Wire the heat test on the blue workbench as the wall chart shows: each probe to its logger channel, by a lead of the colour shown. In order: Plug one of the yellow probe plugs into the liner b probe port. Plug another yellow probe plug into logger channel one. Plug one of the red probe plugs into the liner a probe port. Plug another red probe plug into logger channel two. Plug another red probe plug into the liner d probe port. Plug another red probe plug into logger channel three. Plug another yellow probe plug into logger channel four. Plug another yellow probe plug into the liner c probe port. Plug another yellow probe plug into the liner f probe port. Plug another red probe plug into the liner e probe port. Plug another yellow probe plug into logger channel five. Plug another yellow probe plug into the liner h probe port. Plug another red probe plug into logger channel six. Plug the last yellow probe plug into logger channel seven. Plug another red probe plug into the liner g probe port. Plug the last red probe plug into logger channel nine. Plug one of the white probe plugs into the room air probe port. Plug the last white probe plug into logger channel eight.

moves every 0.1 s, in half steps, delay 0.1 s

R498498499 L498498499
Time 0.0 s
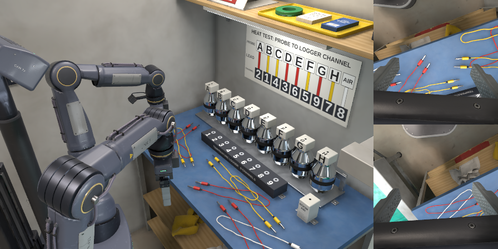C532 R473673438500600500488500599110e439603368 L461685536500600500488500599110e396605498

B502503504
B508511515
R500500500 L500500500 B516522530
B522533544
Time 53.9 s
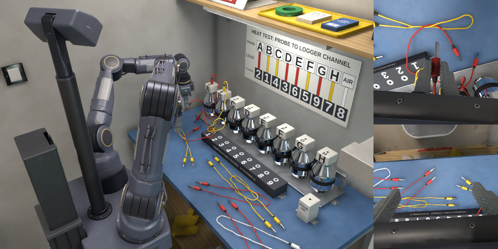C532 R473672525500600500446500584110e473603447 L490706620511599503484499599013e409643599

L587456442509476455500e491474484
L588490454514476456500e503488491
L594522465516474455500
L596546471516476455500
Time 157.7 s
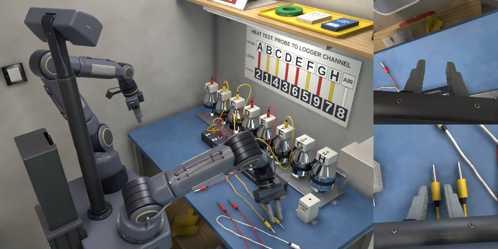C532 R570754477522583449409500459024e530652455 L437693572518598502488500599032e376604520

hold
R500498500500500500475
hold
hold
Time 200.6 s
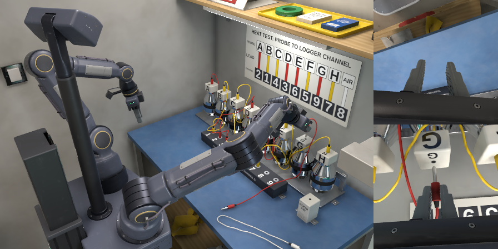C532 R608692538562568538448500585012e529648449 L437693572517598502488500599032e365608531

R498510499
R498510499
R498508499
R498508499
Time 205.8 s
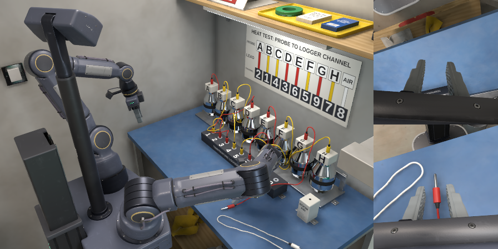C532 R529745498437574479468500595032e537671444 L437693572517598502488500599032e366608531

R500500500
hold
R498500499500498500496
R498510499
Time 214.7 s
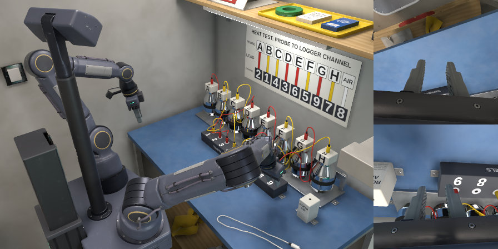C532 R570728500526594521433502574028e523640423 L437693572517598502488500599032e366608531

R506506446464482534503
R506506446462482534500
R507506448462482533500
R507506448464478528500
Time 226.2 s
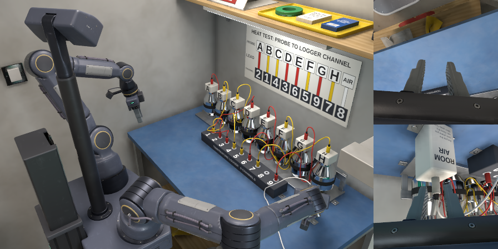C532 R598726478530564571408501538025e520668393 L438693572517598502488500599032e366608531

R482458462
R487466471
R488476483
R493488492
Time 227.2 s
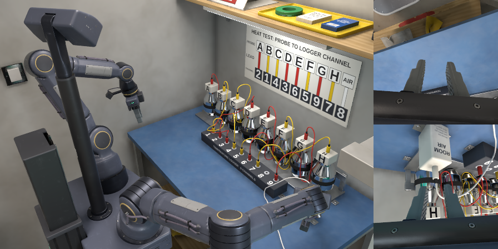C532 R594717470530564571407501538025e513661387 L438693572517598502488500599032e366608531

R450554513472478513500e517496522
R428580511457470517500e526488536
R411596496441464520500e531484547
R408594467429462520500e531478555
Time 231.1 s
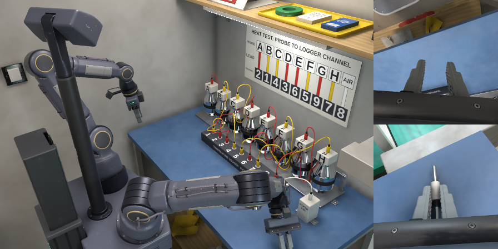C532 R570754437511574434401500484012e532661424 L438693572517598502488500599032e366607531

R497448503506504500500
R496434507509506501500
R492434528517510501500e480462483
R483446555526514503500e483472486
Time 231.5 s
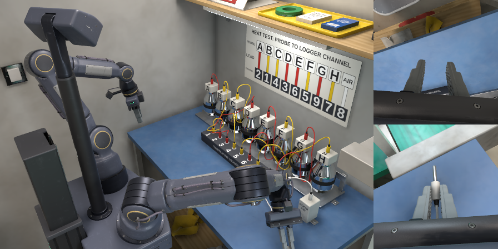C532 R570744438509577437401501487012e529654422 L438693572517598502488500599032e366607531

R477458582537520503500e489482493
R475468602542524502500e492488494
R473474609546524499500e494492494
R470474614549524497500e493492490
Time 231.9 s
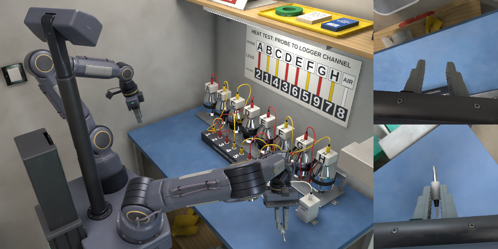C532 R566735454501590457400501500012e527649420 L437693572517598502488500599032e366608531

R469474612549526496500e492492488
R469474612548526494500e492494488
R468476614548526492500e493494490
R469476612546524488500e493492492
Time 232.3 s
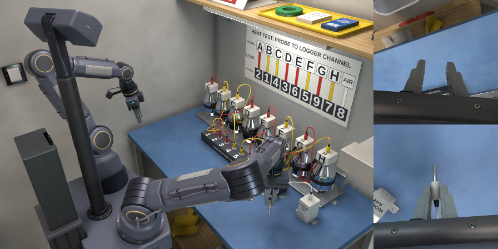C532 R560730479499600491402501519012e525647418 L437693572517598502488500599032e366608531

R470474614548524485500e494490495
R473474611545524484500e497490503
R485480609545526482500
R505486605544526480500
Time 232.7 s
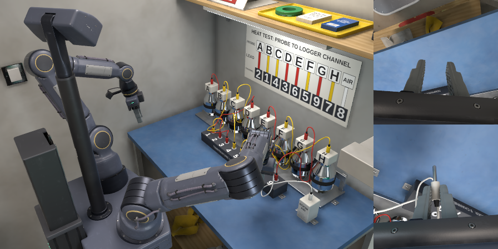C532 R554725502510597523407501537012e524645418 L438693572517598502488500599032e366607531

R535494594544524478500
R558502587542524475500e517516537
R566510574538524474500e522526539
R562516565535522477500e526538538
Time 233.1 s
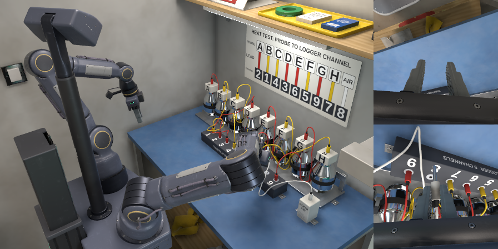C532 R560723523531583547416501554013e526646424 L437693572517598502488500599032e366607531

R546522547527516479500
R525528526518510484500
R511522509512506490500
R502514501
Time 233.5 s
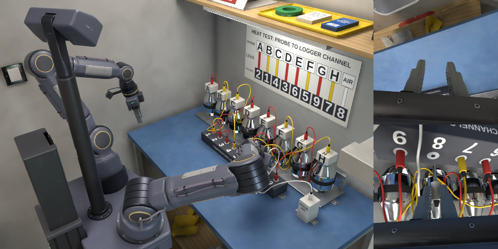C532 R570728534548567557423500564012e532655430 L437693572517598502488500599032e366608531

R500508500
hold
hold
R498498499
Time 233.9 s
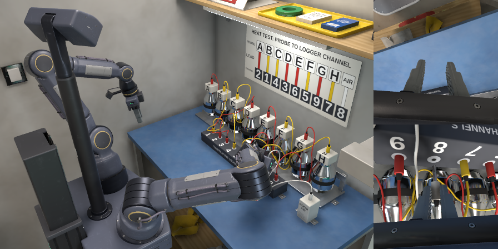C532 R571730534549565558424500565012e533659429 L437693572517598502488500599032e365608531

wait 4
R498500499
R498506499
R498510499
R498510499
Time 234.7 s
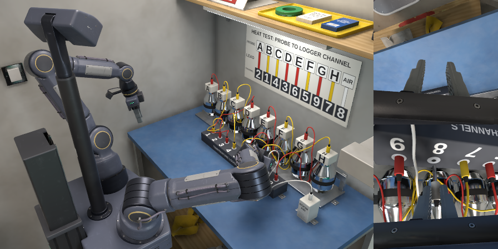C532 R571731534549565558424500565012e533660429 L437693572517598502488500599032e366608531

R498510499
R498510499
R499510498
R500510500
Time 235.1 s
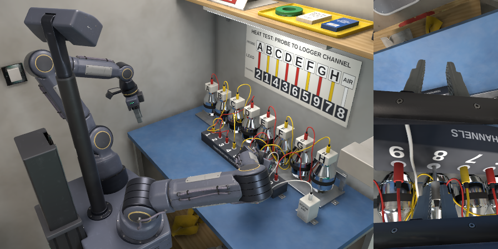C532 R571733534549565558424500565012e534662429 L437693572517598502488500599032e366608531

R500510500
R498510499
R498510499
R499512498
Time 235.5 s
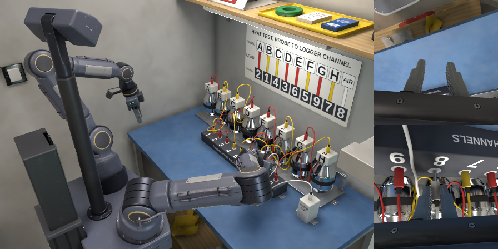C532 R571735534549565558424500565012e534664429 L437693572517598502488500599032e366608531

R499516498
R498514499
R498514499
R498518499
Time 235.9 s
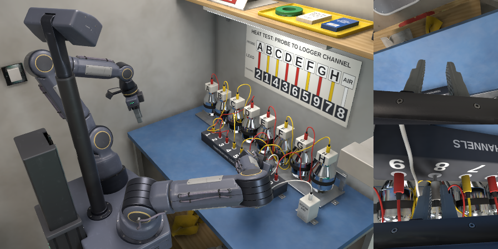C532 R571737534550564558424500565012e535666429 L437693572517598502488500599032e366608531

R499520498
R499524498
R499526498
R498520499
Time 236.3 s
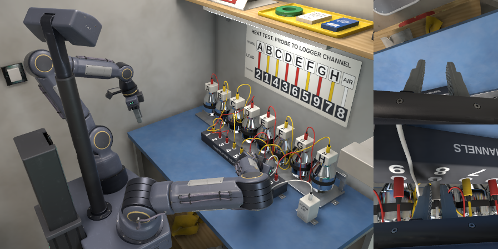C532 R571739534550564559424500565012e535668429 L437693572517598502488500599032e366608531

R498518499
R498522499
R498526499
R498528499
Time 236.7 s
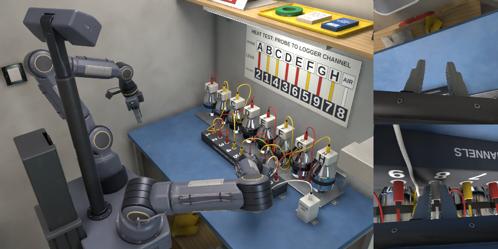C532 R571740534550563559424501565012e536670429 L437693572518598502488500599032e366608531

hold
hold
R499514498499500502512
R499500498500500500500
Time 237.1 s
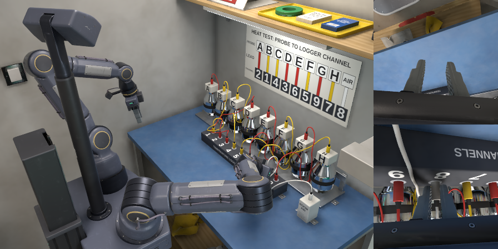C532 R571740534551562559424501565013e536671428 L437693572518598502488500599032e366608531

R493490492
R485478484
R472460471
R462450459
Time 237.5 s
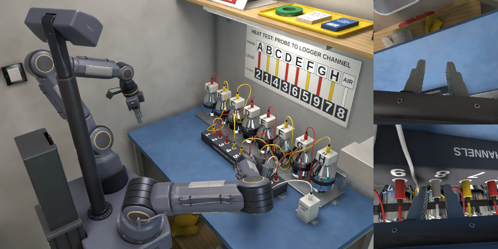C532 R570738532551562560424501565025e535669426 L438693572517598502488500599032e366608531

R455444447496500501500
R447442437492498507500
R440446426487496512503
R431450419482496516500
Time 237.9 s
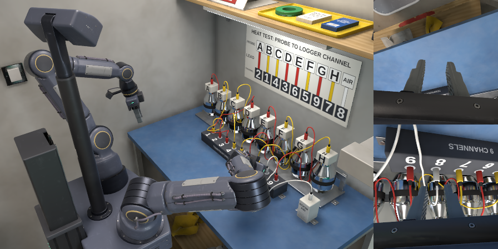C532 R561727521549565558423501564025e528655417 L437693572517598502488500599032e366608531

R430454415480496517500
R436458421480496517504e397390483
R438456421480496517500e401422470
R433454416478496517500e399442456
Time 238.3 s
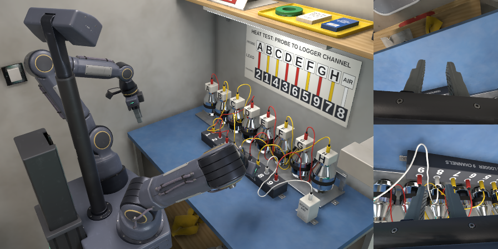C532 R547717504540577549422501562029e508629412 L437693572517598502488500599032e366608531

R436458421480494517500e404456460
R445466435483494513500e414462478
R455472447485496511500
R458474450486496510503e441488476
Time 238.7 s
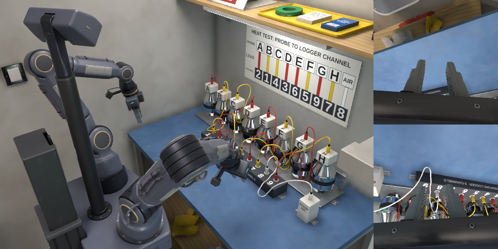C532 R534708488530587539420501559029e487617404 L437693572517598502488500599032e366607531

R455472449487496512500e461516449
R453468441485496513500e483544424
R452466439485496511500e488554420
R447462430483496512500e482556426
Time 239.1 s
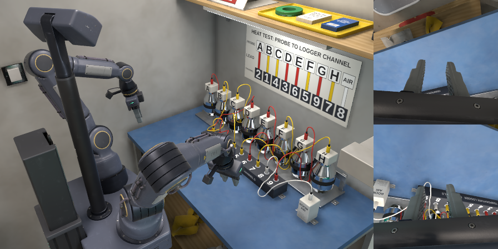C532 R524703477521593530418501557032e478620395 L437693572517598502488500599032e366607531

R439458424479496515500e489566428
R449464434481498514500e505566440
R465474452486498510500e515554460
R480486475e513532479
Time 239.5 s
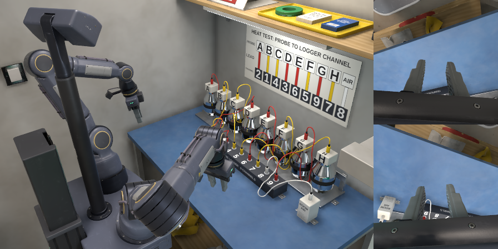C532 R513695462512598518417500555032e476633380 L437693572517598502488500599032e366608531

Re506512494
hold
R500498500
hold
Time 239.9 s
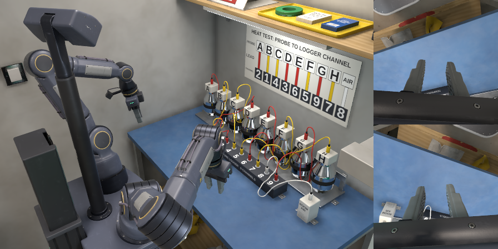C532 R510693459510598515416500555032e478637377 L437693572517598502488500599032e366608531

hold
hold
hold
hold
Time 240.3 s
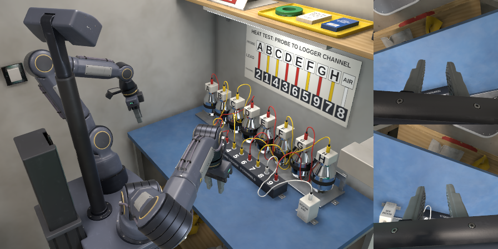C532 R511693459510598515416500555032e478637377 L437693572517598502488500599032e366608531

hold
hold
hold
hold
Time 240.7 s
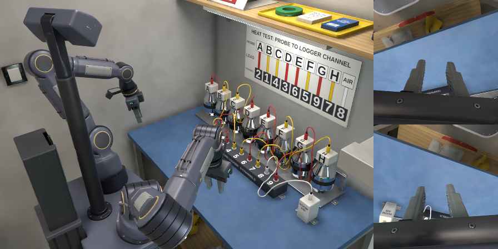C532 R511693459510598515416500555032e478637377 L437693572517598502488500599032e366608531

done
